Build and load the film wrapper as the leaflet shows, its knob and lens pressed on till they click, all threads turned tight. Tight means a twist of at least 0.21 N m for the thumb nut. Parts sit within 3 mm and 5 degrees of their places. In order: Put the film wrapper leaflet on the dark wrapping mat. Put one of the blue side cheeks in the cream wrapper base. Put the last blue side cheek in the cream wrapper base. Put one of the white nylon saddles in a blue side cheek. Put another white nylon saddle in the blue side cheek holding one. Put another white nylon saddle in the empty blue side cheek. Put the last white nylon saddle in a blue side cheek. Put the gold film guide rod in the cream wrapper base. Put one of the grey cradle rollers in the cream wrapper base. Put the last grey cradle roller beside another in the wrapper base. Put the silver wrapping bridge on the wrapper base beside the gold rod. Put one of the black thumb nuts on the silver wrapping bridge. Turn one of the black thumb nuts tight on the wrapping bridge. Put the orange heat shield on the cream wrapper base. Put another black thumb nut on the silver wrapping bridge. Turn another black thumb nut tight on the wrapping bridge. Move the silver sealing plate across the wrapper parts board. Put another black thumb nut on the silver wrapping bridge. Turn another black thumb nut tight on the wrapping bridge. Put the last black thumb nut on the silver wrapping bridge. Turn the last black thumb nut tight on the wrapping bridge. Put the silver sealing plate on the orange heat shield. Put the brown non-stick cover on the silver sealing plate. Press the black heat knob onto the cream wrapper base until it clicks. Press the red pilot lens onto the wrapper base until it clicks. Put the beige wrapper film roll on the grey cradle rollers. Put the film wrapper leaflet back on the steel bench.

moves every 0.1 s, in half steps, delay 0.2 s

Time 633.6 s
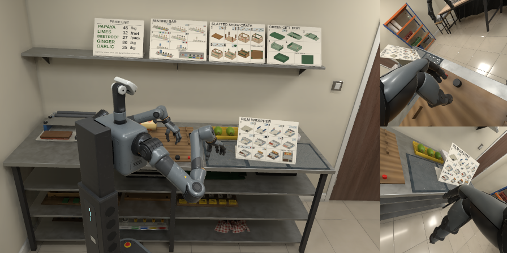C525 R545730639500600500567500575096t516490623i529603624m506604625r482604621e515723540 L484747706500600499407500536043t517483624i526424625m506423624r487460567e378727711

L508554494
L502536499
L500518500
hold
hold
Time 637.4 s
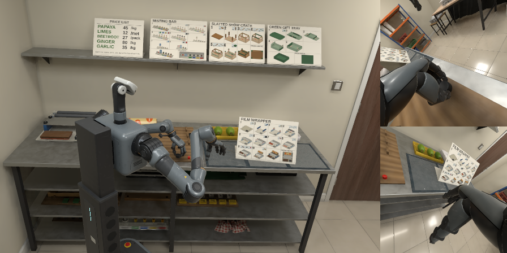C525 R545730639500600501567500575096t516490623i529603624m506604625r482604621e515723540 L492767699500600500409500541024t516473623i525433624m506432624r487460558e383734706

L455404514500496500500
L421434523500492500500r500499499
L393468530500488500500e401494493
L378490534498486501500
L377498536498486501500
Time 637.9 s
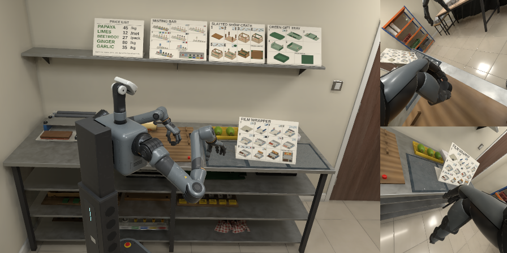C525 R546730639500600501567500575096t516490623i529603624m506604625r482604621e515723540 L480746703501600501407501537024t517473623i525433624m506433624r487458557e376727711

L380502536498486501500
L378502534500486503500
L378502534500486503500e394482439
L377502536500486503500e406490429
L378502537498486501500
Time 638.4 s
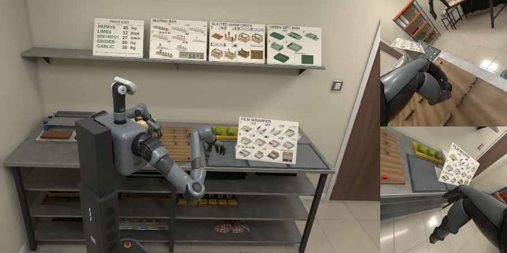C525 R545730639500600501567500575096t516490623i529603624m506604625r482604621e515723540 L447745714501600501403501524024t517473623i525433624m506433624r487458557e344723702

L380502536498488501500
L380502536500486503500
L377502536500486503500
L377502536500486503500
L377502539500486503500
